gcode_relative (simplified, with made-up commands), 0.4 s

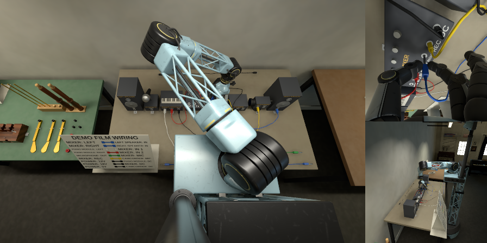R 548 -12 108, -17 19 -97, -94 -32 10, 8, tips 0 -19 175, 30 93 177, 0 12 178, -30 92 177. Base. Head 0 69. Camera -4 203 1107, 36 0 -93, 0 -100 0

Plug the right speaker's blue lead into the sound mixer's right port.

G91 G1 X-0.7 Y-2.6 Z-4.2 A4.5 B0.0 C0.0 S0.0
M100 (index) 0.0 1.3 -0.7
M100 (ring) 0.0 2.1 -1.3
